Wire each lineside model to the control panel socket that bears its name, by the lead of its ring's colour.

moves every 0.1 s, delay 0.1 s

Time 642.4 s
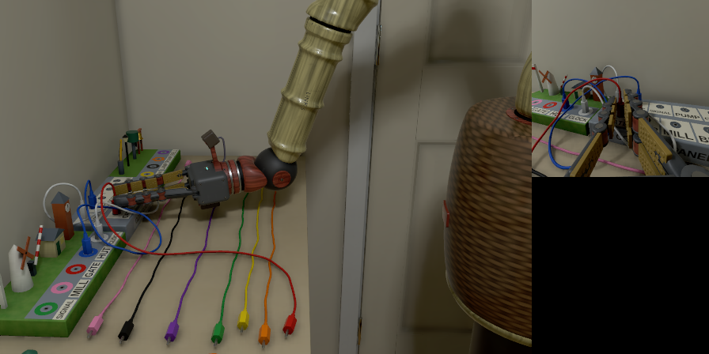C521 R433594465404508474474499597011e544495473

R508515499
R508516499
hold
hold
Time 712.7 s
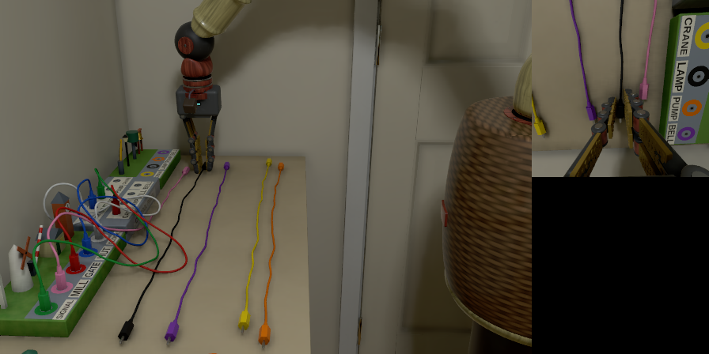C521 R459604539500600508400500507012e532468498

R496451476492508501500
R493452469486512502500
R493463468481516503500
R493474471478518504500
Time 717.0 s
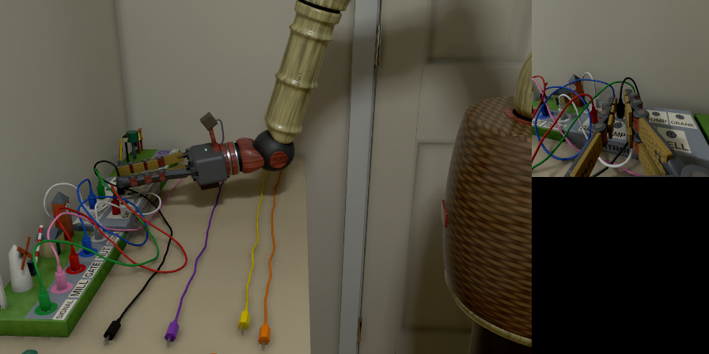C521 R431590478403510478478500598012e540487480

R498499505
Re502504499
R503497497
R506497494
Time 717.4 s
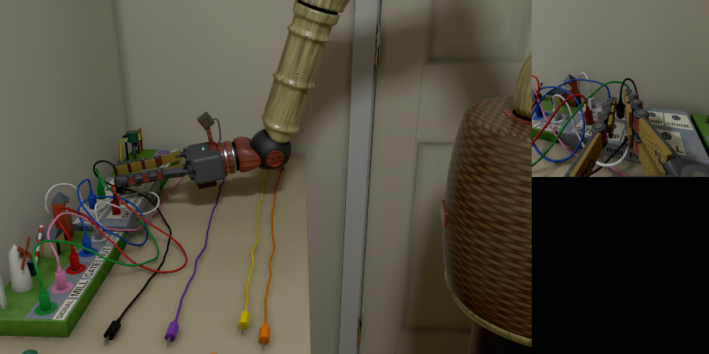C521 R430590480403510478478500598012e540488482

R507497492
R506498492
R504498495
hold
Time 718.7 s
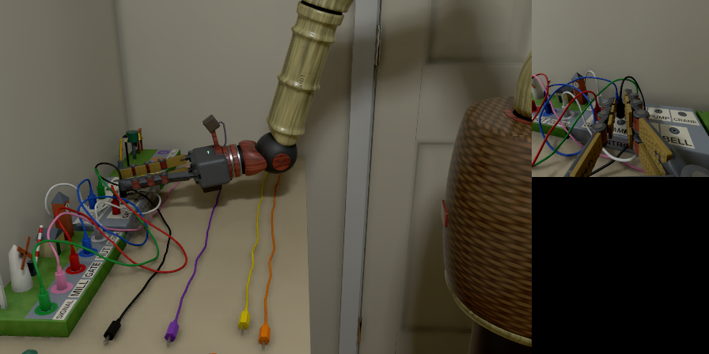C521 R432591476403510478478500598012e540487480

R502505500
R503505500
R503505500
R504506500
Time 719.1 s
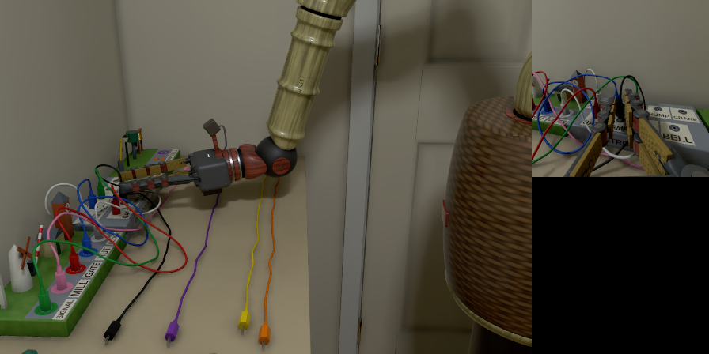C521 R432592476403510479478500598013e540489480

R505506500
R505508500
R505509500
R505510500
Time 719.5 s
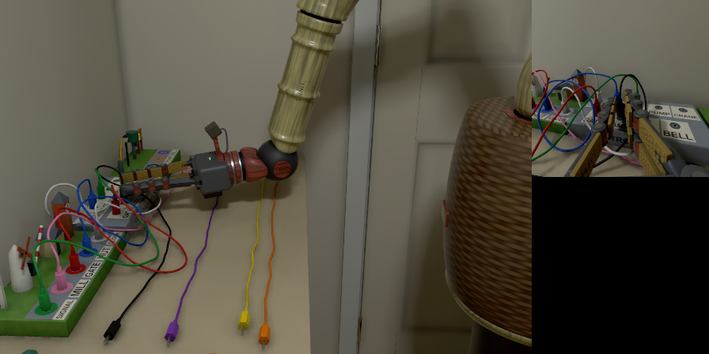C521 R433593476403508478478500598013e539491480

R506512500
R506512499
R506511500
R507513500
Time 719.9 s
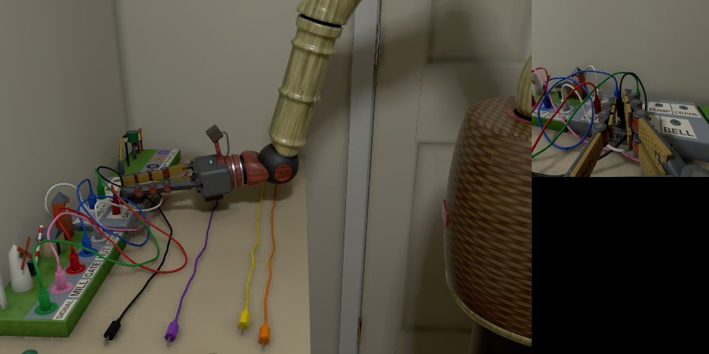C521 R433594476403508478478500598011e539492480

R508515500
R508516499
hold
R500499501500500500500
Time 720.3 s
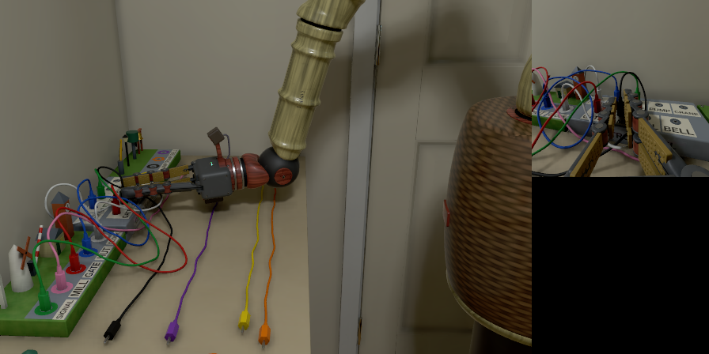C521 R433595476403506479478499598011e539494480

hold
R500498501500500499500
hold
hold
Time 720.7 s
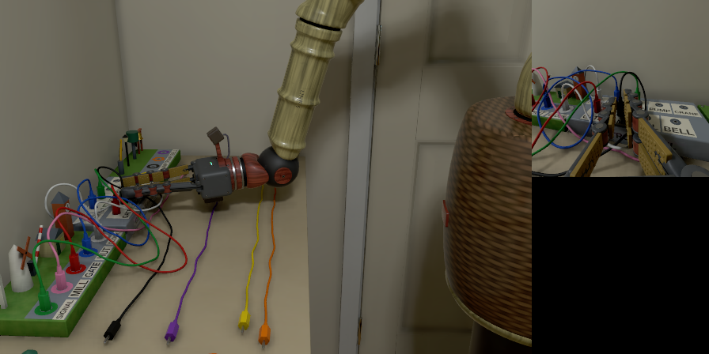C521 R433595476403507478478499598011e539494480

hold
R502498500
hold
hold
R501498501
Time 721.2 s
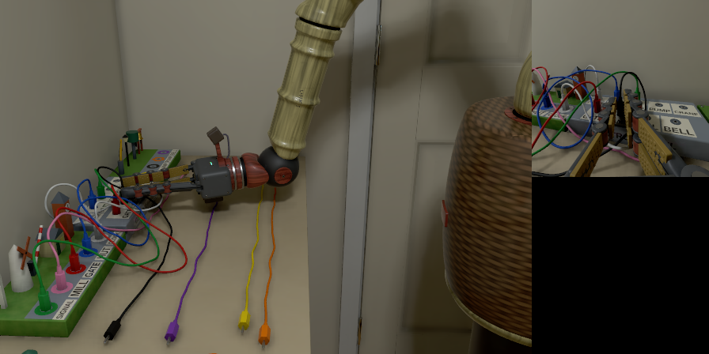C521 R433595476403507479478499598011e539493480

R501498501500500500510
hold
hold
hold
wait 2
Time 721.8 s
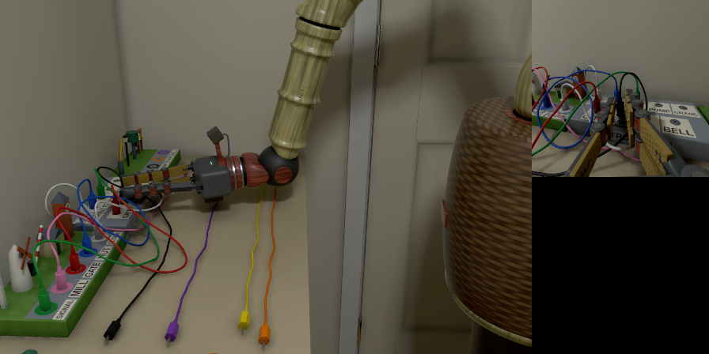C521 R433595476403507479478499598018e539493480

R504497500
R515493502
R527484505500499499500
R535467510500496496500
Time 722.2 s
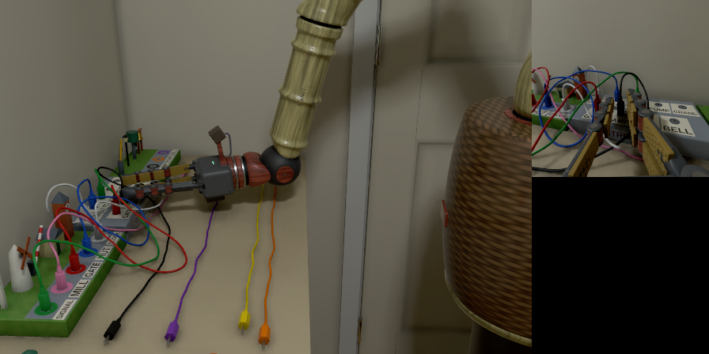C521 R435594477403507479478499598021e540492481

R534454515502493492500
R524458523504488486500
R514470529506484481500
R506482533508482479500
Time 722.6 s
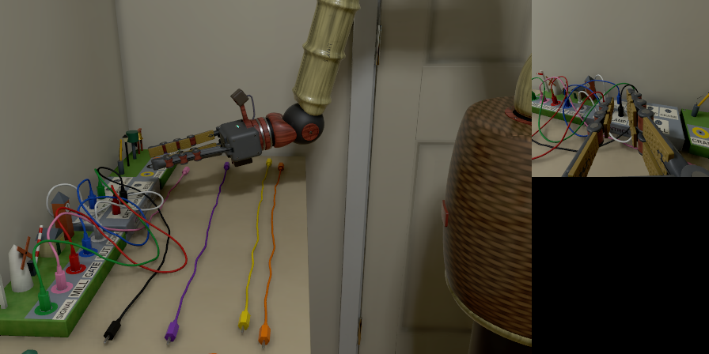C521 R448580482406518471470499595021e550471486

R503489532510481479500
R501492531512481480500
R501492531513482480500
R500493530515483481500
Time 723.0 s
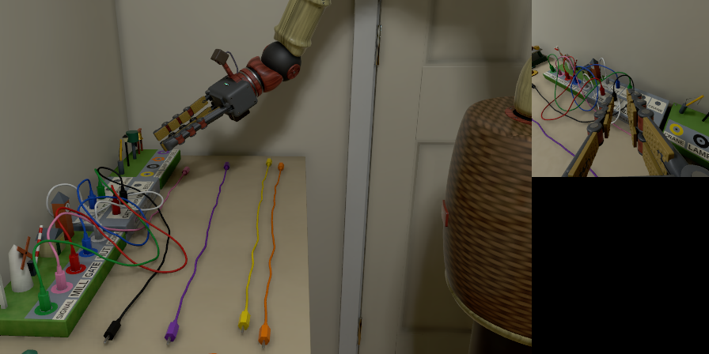C521 R449575494425547453447500585021e553457496

R500494529516483482500
R499495529517482483500
R499496529517482484500
R499497528519482485500
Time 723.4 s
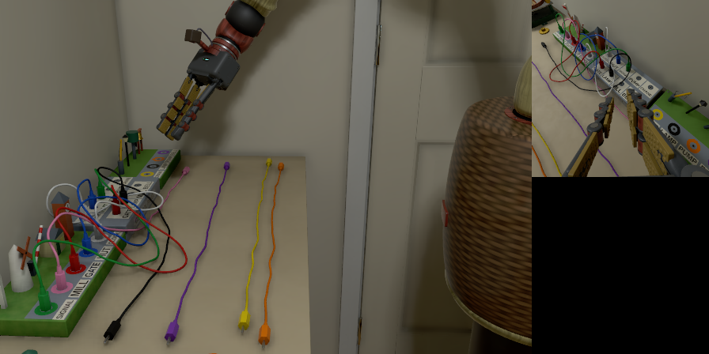C521 R449574506453573451428500569021e548451500

R499497526520483486500
R499497525521483488500
R500499525521483489500
R500502524522482490500
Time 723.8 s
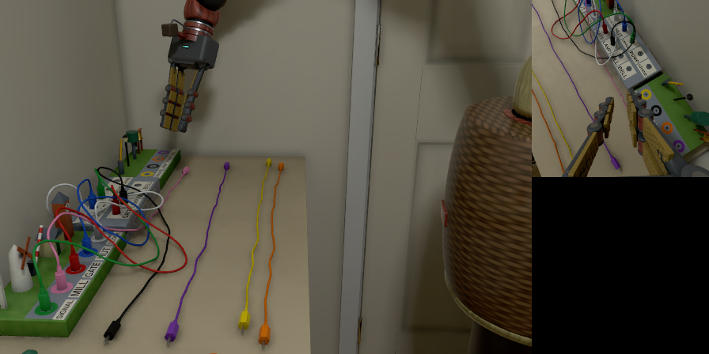C521 R449573517479591464413500550021e541452499

R500505524522482491500
R501512523523482493500
R501521522522483494500
R501534515518487496500
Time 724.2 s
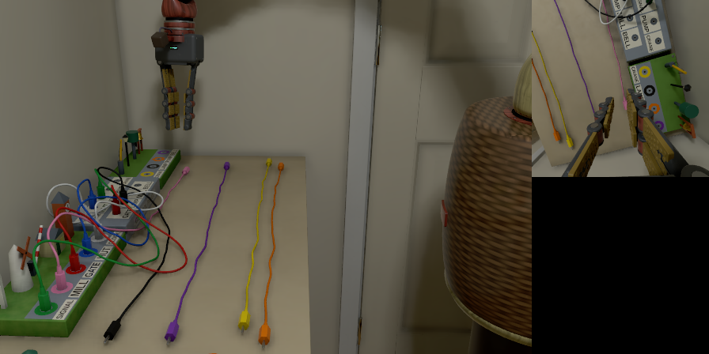C521 R449577527497599489404500527021e535455496

R500542508513491498500
R501540503507495500500
R500529501
R500514500
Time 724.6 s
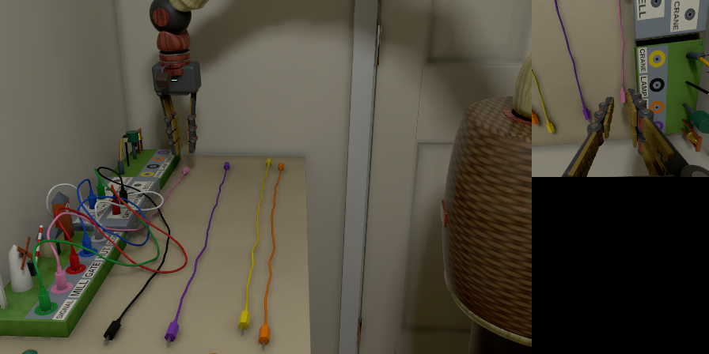C521 R449592531501600507401500513021e529464493

R501504499501500500500
hold
R501498499
hold
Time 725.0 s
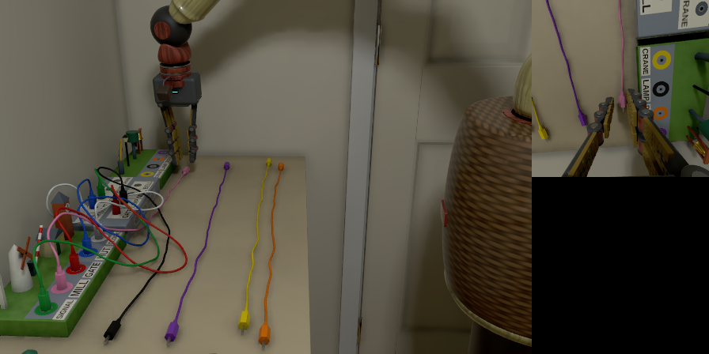C521 R449596531501600509401500513021e528466493

hold
R500502500
R498506500500499500500
R498512500
R498515500
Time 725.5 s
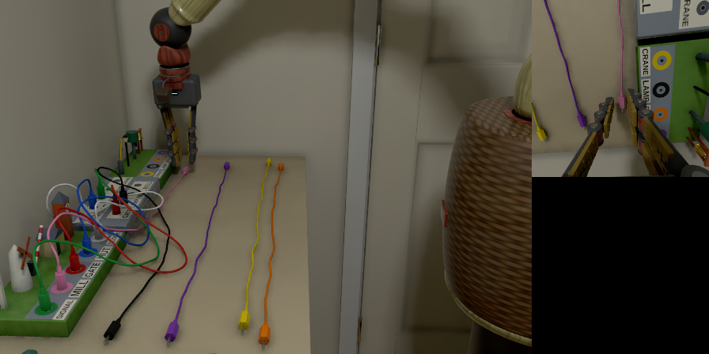C521 R449598531501600509401500512021e528468493

R500515499
R501509499
R502504499
R502501500
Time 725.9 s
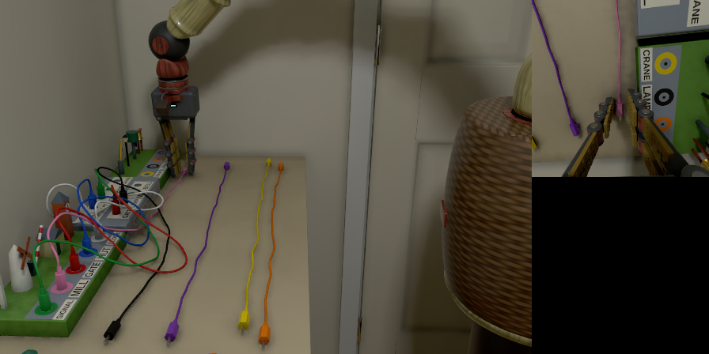C521 R448604531501600509401500512021e526472494

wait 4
R501499499500500500479
hold
hold
hold
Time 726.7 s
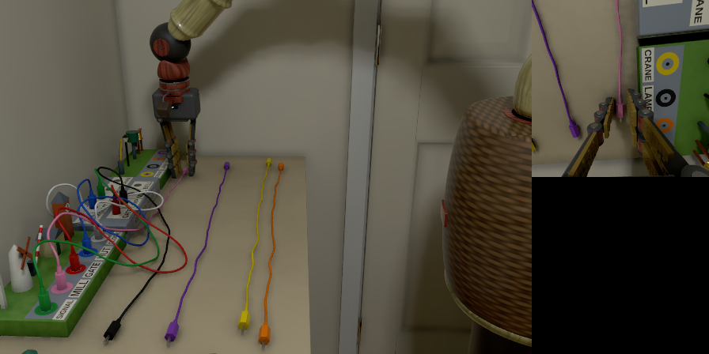C521 R448604531501600508401500512021e526472494

hold
hold
hold
hold
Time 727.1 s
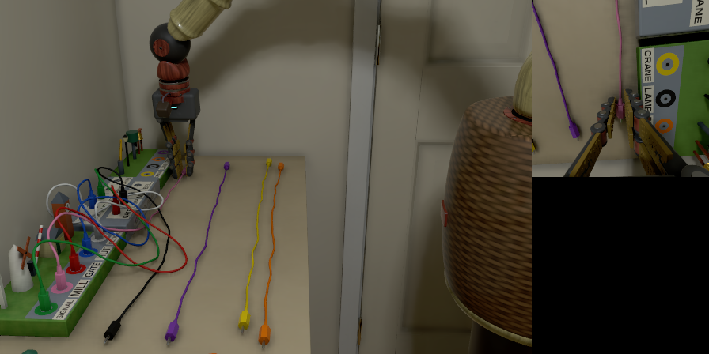C521 R448605531501600508401500512014e526472494

hold
hold
R501495499
R501483496
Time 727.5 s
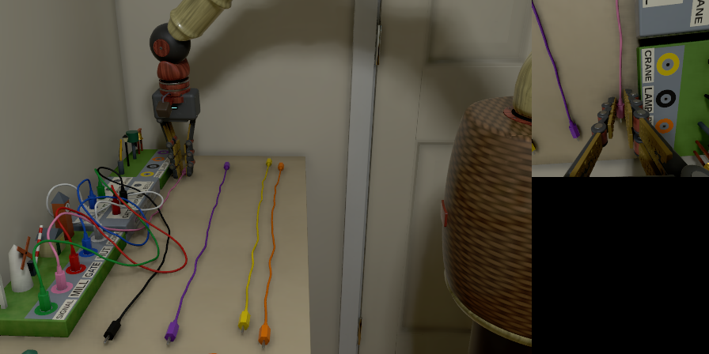C521 R448605531501600508401500512013e526472494

R499468491498502501500
R498455484492507502500
R499451479484513503500
R499459479479518505500
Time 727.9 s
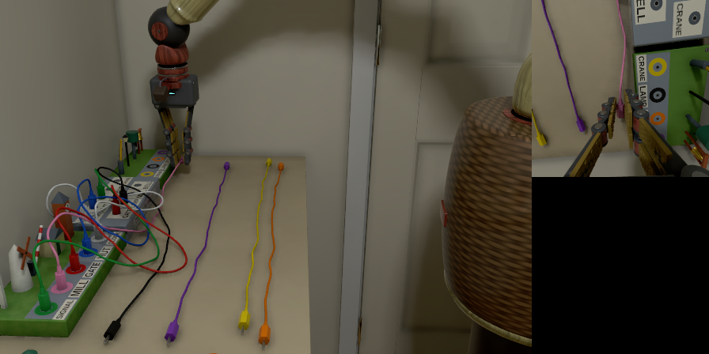C521 R448594527500600505401499516012e529465492

R499470480477520507500
R500479481477520508500
R500480481477520510500
R500481480478520512500
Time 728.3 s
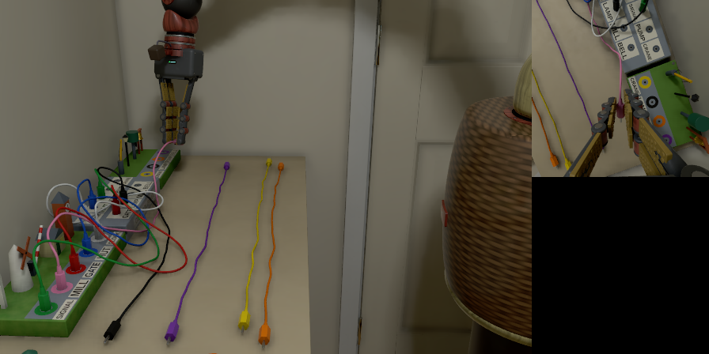C521 R447581519489597477409499541012e535457497

R501482478479520513500
R501484476480520515500
R501485476481520516500
R501487475483520517500
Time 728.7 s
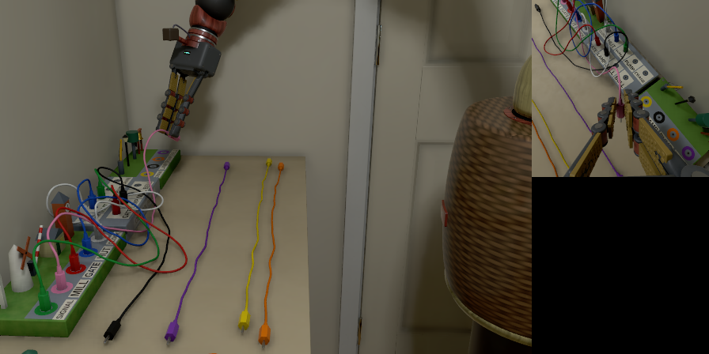C521 R447574510463583457423500564012e544451499

R501488474484520518500
R500490472485520520500
R499492471486520521500
R496494470488520521500
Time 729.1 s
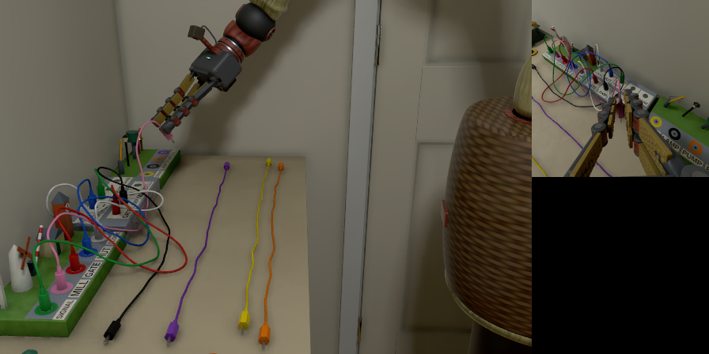C521 R446570500433559455444500583013e552450496

R491498472490520522500
R481506477492520523500
R475516484493519522500
R474532490495516518500
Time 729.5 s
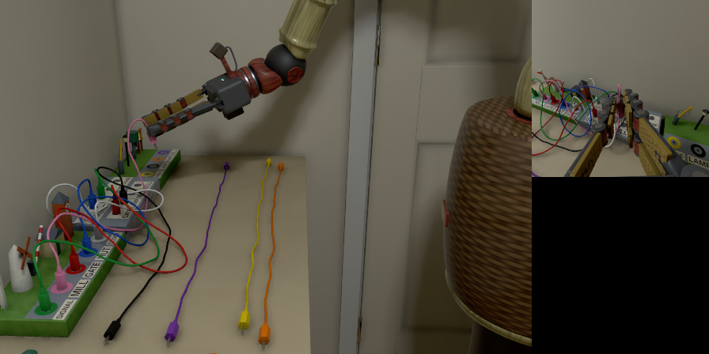C521 R442569489409530470469500595013e554459487

R479541494497512513500
R487540497499507507500
R495530499
R500515500
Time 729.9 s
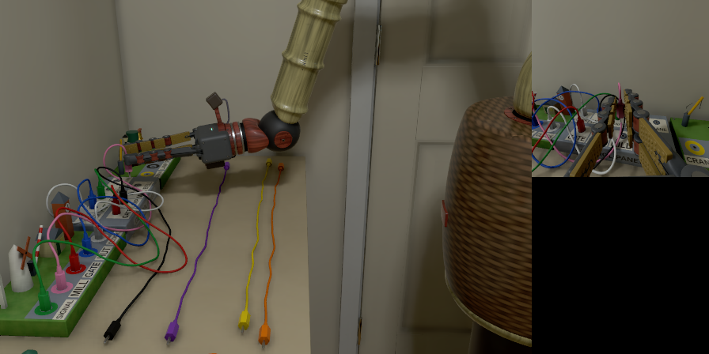C521 R433584486402511485485500599013e543481483

hold
hold
hold
R500500502
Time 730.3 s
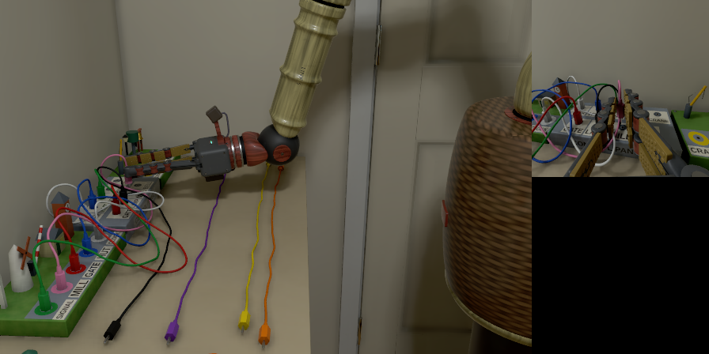C521 R433588486402511486486500599013e542485483

R501500503
R502501502
R502502500
R501502496
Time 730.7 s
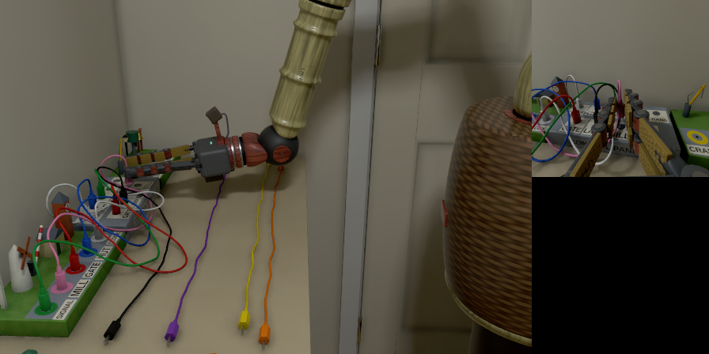C521 R433589487402511486486500599013e541486483

R501500493
R501498491
R502498491
hold
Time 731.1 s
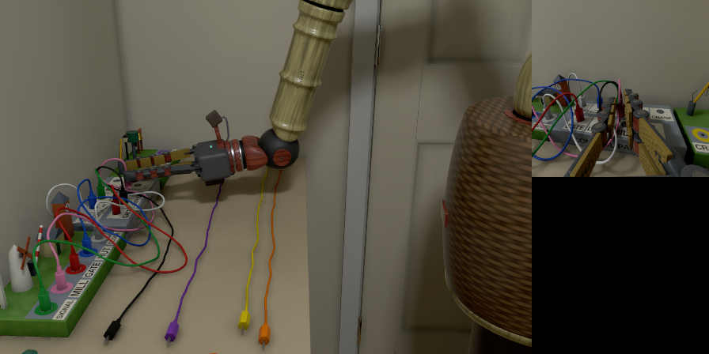C521 R433590485402511486486500599013e541486482

R501498499
R500498504
R501498507
R501497509
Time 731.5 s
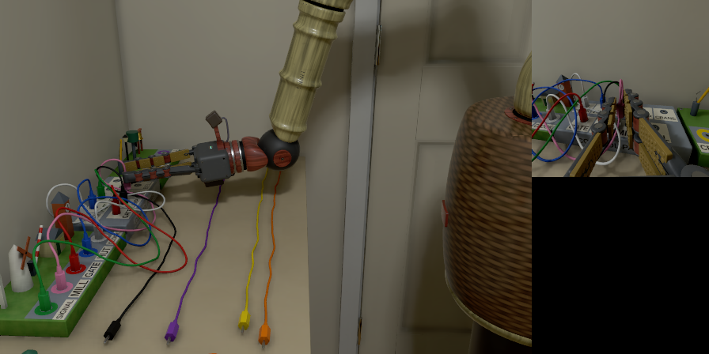C521 R433590484402511486486500599013e541486481

R501497509
hold
hold
R501498500
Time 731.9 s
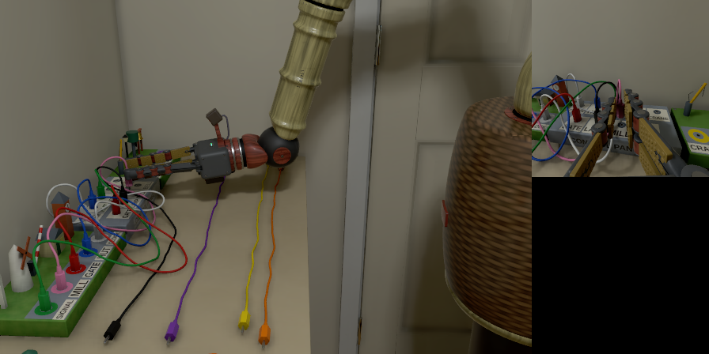C521 R433589487402511486486500599013e541486483

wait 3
R502498500
R503498500
hold
hold
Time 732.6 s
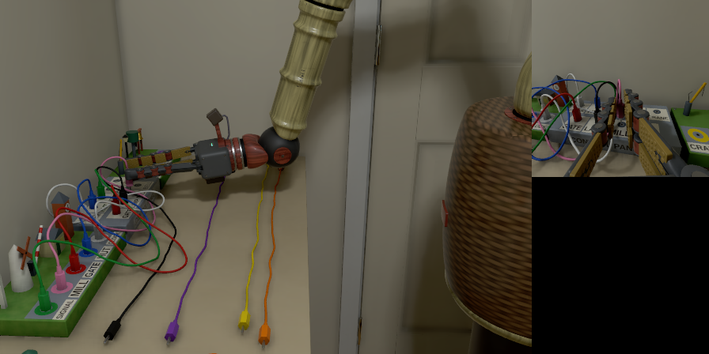C521 R433589487402511486486500599013e541486483

R501499501
R501501500
R502503500
R502504500
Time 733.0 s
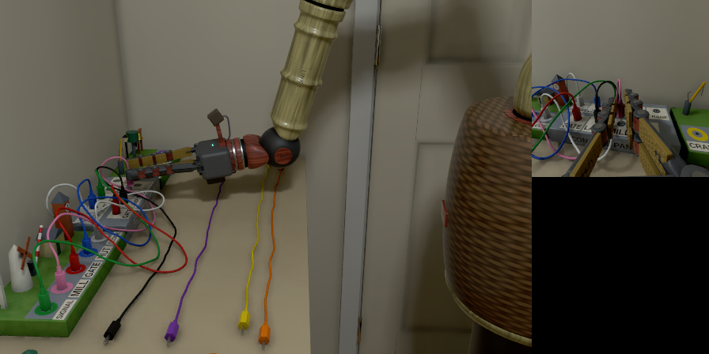C521 R433590487402511486486500599013e541486483

R502504500
R502505500500500500500
R503506499
R504506499
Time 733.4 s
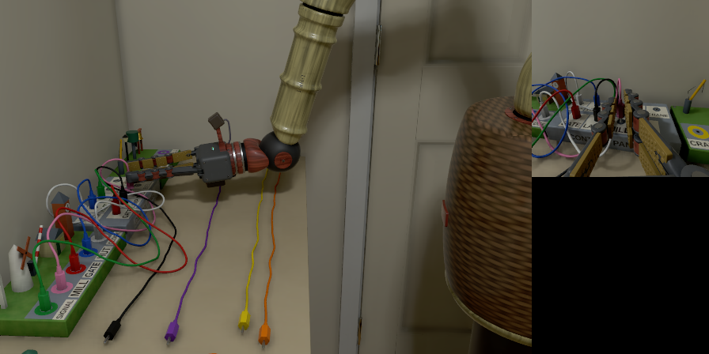C521 R433591487401510486486500599013e541489484

R504506499
R505506499
R505507499
R505509498
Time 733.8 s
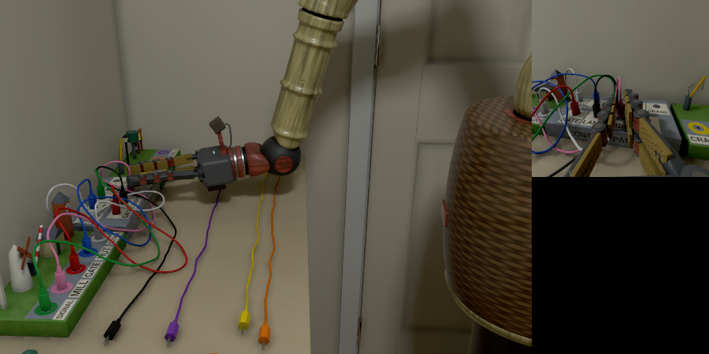C521 R434593487401509486486499599013e540490484

R505510498
R505511499
R506511498
R507512498
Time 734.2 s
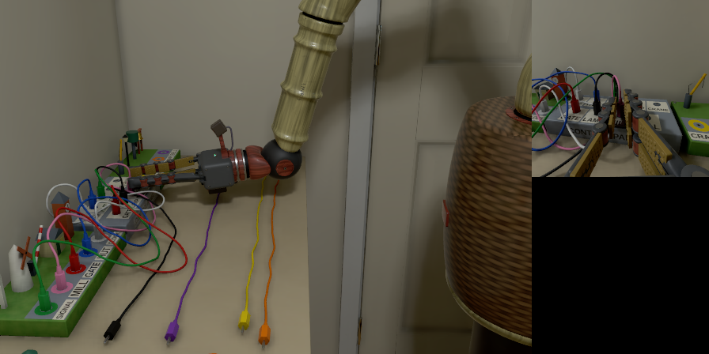C521 R434594487401508486486499599011e540492484

R508513498
R508515498
R509516498
hold
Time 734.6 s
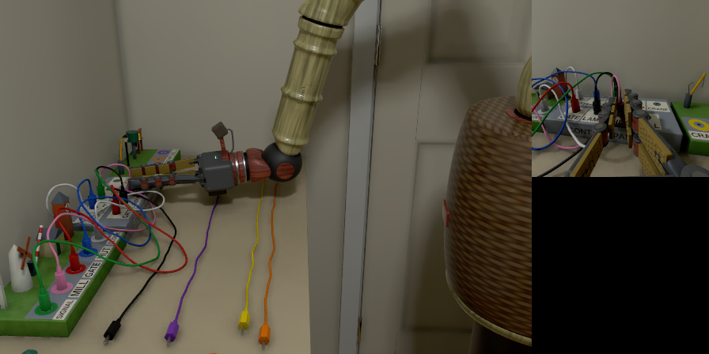C521 R434594487401506486486499599011e539493484

hold
hold
R501498500500500500500
hold
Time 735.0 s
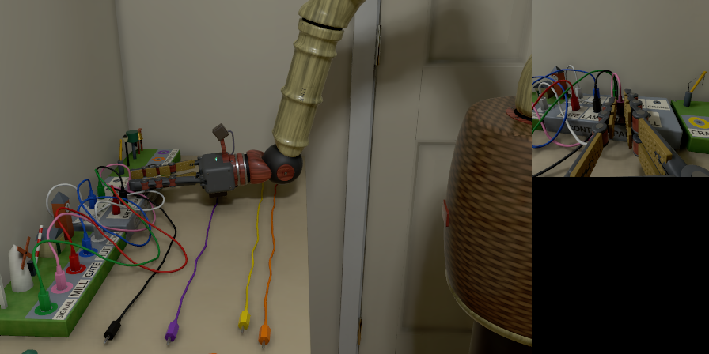C521 R434595487401506486486499599011e539494484

hold
hold
R502497500
hold
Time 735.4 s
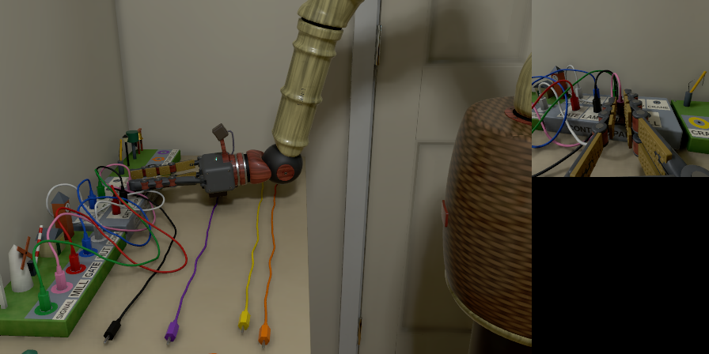C521 R434595487401506486486499599011e540494484

hold
hold
R502497500500500500510
hold
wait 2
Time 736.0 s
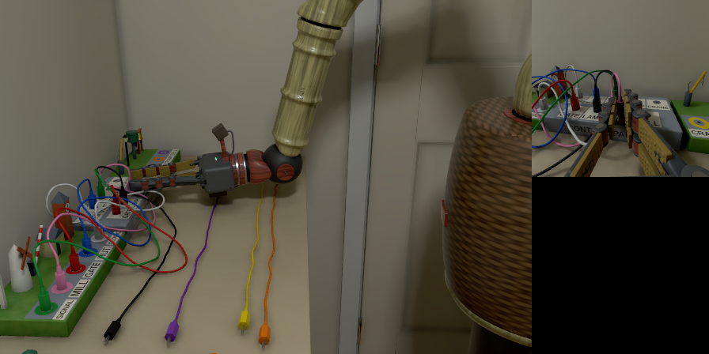C521 R434595487401507486486499599011e540493484

hold
hold
hold
R508496501499500497500
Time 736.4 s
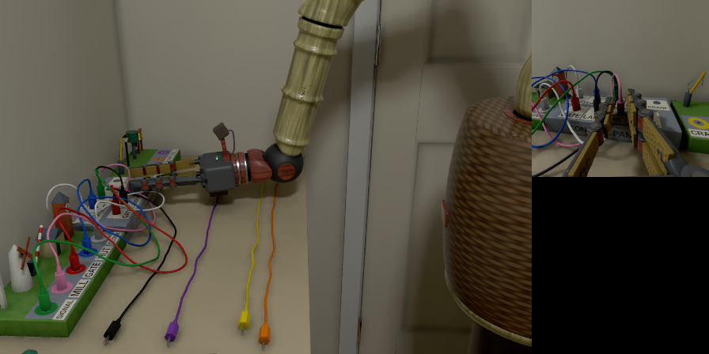C521 R435595487401507486486499599021e540493484

R521490503499499496500
R533474502500495496500
R539457499500489496500
R534453491501480494500
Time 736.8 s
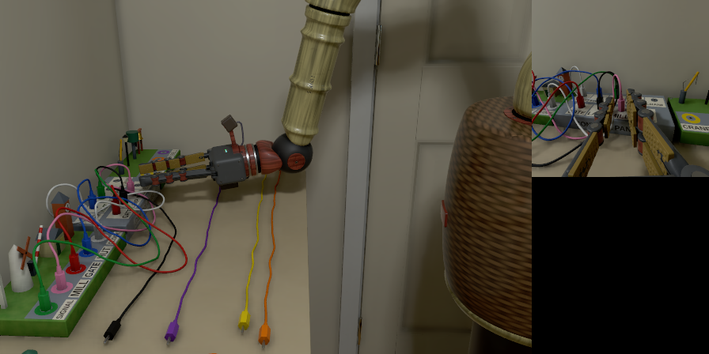C521 R442591487402511484484500599021e544485486

R528466480502471491500
R520482475503465490500
R514490476505463489500
R511493479506463490500
